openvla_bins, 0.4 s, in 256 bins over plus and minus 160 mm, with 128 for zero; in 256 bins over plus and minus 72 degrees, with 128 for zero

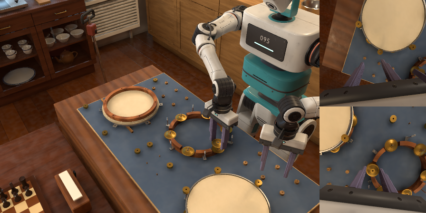R 228 137 1234, 5 78 62, -57 -49 66, 49. L 381 209 1051, 4 78 62, -90 -23 36, 64. Base. Camera 953, -5 -78 -62

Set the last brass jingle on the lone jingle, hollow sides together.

129 139 136 128 128 128 86 128 128 128 128 128 128 127 128 128 128
